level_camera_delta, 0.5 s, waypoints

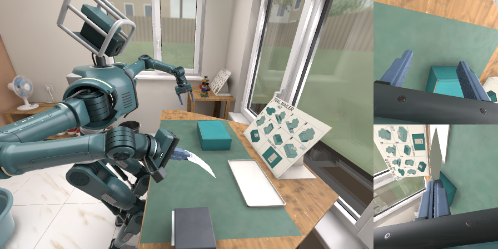R 6 318 426, 71 51 49, -45 86 -24, 0. L 17 381 1134, 30 95 2, 95 -30 6, 70. Base. Camera 1329, 1 44 90, 100 -3 0

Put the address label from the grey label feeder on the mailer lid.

R579499692508502502499 L500499500 B500500500
